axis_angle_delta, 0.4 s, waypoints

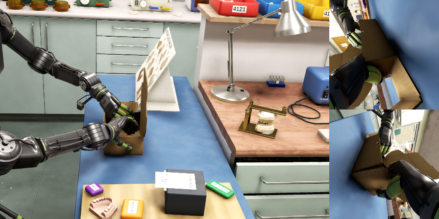R 548 -99 53, 67 28 -69, 2 92 39, 50, tips 15 14 125, 21 80 126, 4 77 125, -12 78 122, -27 79 109. L 554 88 25, 82 1 -57, -1 100 0, 0, tips 13 -40 123, 22 -53 125, 5 -52 124, -12 -52 121, -28 -51 109. Base. Camera 457 -1359 778, 15 89 -43, 99 -13 8

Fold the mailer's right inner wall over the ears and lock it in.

right position: 0.2 -0.3 -0.6; rotation: -0.98 -0.17 -0.09 5.7; gripper: 4.5; thumb: 0.1 0.1 -0.1; index: 0.0 0.0 0.0; middle: 0.0 -0.8 0.0; ring: 0.0 -0.8 0.0; little: 0.0 -0.8 0.0
left position: 0.0 0.5 -1.9; rotation: 0.06 -0.98 -0.19 1.5; thumb: 0.6 -3.0 -1.5; index: -0.3 1.7 -0.8; middle: 0.0 0.8 -0.4; ring: 0.0 0.1 0.0; little: 0.1 0.3 -0.1
base: 0.0 0.0 0.0
